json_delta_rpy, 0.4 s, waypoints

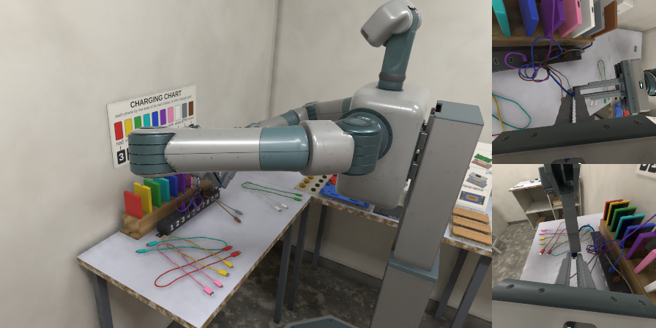R 553 31 146, 0 83 -56, 96 -17 -24, 13. L 560 54 163, 0 -56 -83, 0 -83 56, 7. Base. Camera -51 961 733, 44 -80 -41, -86 -50 6

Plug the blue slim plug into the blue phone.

{"right": {"position": {"x": -1.1, "y": -10.5, "z": 4.2}, "rotation": {"roll": -0.4, "pitch": 0.4, "yaw": -0.5}, "grip": 0.23}, "left": {"position": {"x": -0.2, "y": -0.1, "z": 0.3}, "rotation": {"roll": -0.1, "pitch": 0.1, "yaw": 0.0}, "grip": 0.00}}
